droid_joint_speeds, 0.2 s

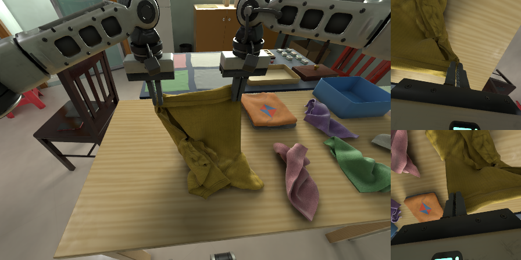R joints 102 35 -96 85 -80 92 -130, 501 -169 971, 0 0 -100, 1 100 0, 4. L joints 90 17 -77 76 87 -103 58, 504 62 972, -1 0 -100, 1 100 0, 5. Torso joints 359. Base. Head -6 46. Camera 120 -8 1234, 69 -7 -72, -10 -99 0

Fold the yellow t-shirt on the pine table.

[-0.02, -0.02, -0.01, -0.04, -0.05, -0.04, -0.03, 0.95, -0.01, -0.01, -0.01, -0.04, -0.05, 0.05, -0.04, 0.96, 0.000, 0.000, 0.000, 0.00, 0.00, 0.00]
